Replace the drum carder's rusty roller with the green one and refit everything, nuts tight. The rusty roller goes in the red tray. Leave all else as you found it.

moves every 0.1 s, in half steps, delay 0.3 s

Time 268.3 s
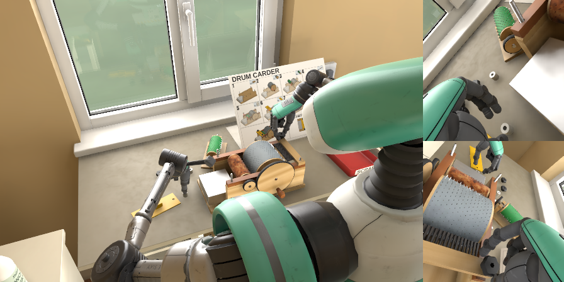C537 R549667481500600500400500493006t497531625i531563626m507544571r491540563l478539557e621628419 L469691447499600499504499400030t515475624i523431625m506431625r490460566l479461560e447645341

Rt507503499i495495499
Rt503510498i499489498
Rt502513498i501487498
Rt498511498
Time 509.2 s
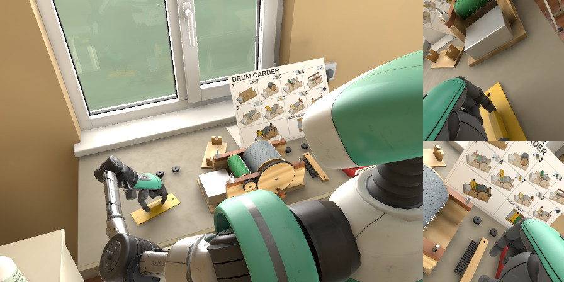C537 R578659456500600500472500596016t515525624i515569625m506543574r490540566l478539560e664616398 L444697434500600500416500445023t515480624i514427625m507456568r490460560l479461554e450644346

E437513
Lm500499498r499499499l500499499 E414518
E410519
E428515
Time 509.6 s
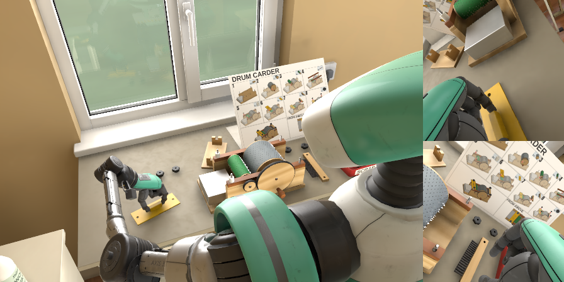C537 R578659456500600500472500596016t515525624i515569625m506543574r490540566l478539560e664616398 L444697434500600500416500445023t515480624i515427625m507456564r490459558l479460552e450644346

Lr500498499l500499499
hold
hold
hold
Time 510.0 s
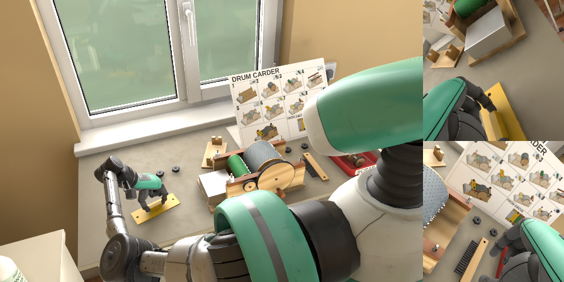C537 R578659456500600500472500596016t515525624i515569625m506543574r490540566l478539560e664616398 L444697434500600500416500445024t515480624i515427625m507455563r490458557l478459551e450644346

hold
hold
hold
L500484500
L500468500500498500500
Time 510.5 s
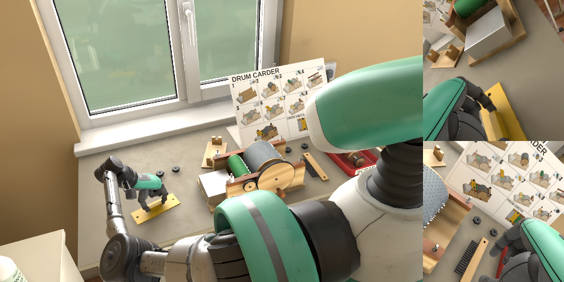C537 R578659456500600500472500596016t515525624i515569625m506543574r490540566l478539560e664616398 L444697434500600500416500445024t515480624i515427625m507455563r490457556l478458551e450644346

L500452500500488500500
L504440499500478500500
L506434499502470500500
L510432502502466500500
